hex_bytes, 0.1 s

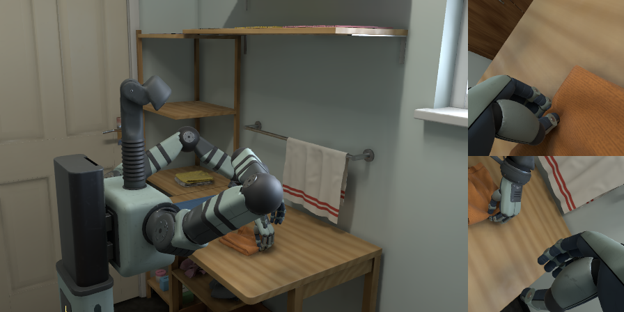R 115 538 1282, 0 100 -2, 59 1 81, 34, tips 13 16 104, 18 62 105, 3 63 105, -10 63 102. L 101 711 1477, -12 98 17, -56 -21 80, 0, tips 15 -40 100, 18 -51 106, 4 -48 104, -11 -45 102. Base. Camera 726, 0 25 97, 100 -1 0

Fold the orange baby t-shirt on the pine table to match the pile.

800800800800800800936800800800800800800800800800800800800800800800800800800FFF800800800800800800800800800800800800800800800
